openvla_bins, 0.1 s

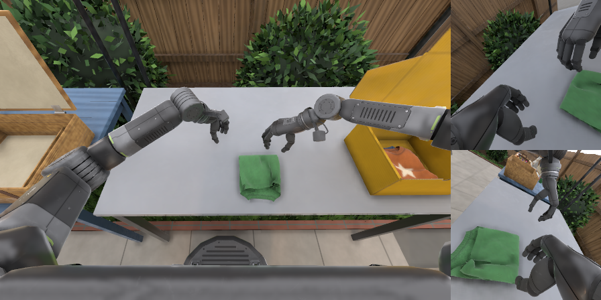R 186 -10 657, -3 65 76, -94 -28 21, 42, tips 15 18 124, 21 75 125, 4 75 125, -13 76 121, -27 78 109. L -19 -56 678, 11 69 72, -48 67 -56, 41, tips 15 -19 125, 21 -75 125, 4 -75 126, -12 -75 122, -28 -78 109. Base. Head 0 54. Camera 632, 0 -57 -82

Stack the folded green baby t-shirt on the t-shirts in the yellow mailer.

128 128 128 126 136 138 110 128 128 128 128 128 128 128 128 128 128 128 128 128 128 128 134 130 127 128 128 128 109 128 128 128 128 128 128 128 128 128 128 128 128 128 128 128 128 128 128 128 128
